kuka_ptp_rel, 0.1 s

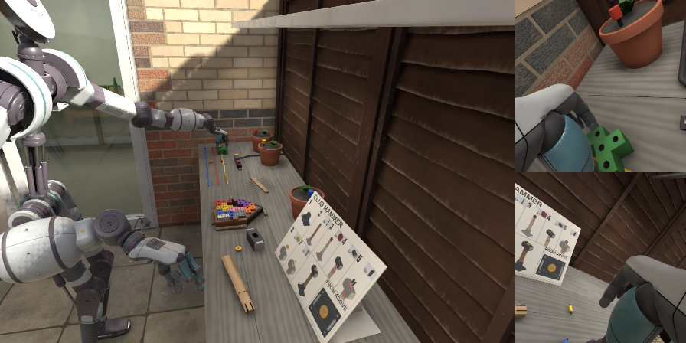R joints -18 46 17 121 -4 -54 58, 518 -600 950, 37 -28 -88, 76 -46 47, 36, tips 22 19 153, 22 96 155, 8 54 93. L joints 50 44 -19 34 30 -43 25, 738 825 804, 1 1 -100, -71 -70 -2, 46, tips 21 -13 154, 21 -105 155, 9 -54 87. Torso joints 561. Base. Camera 570 -1225 1571, 19 89 -42, 98 -20 2

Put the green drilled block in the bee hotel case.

R: GRIP(35.9)
L: GRIP(31.4)
L: SET_middle({middle_x 0.0, middle_y -0.2, middle_z -1.3})
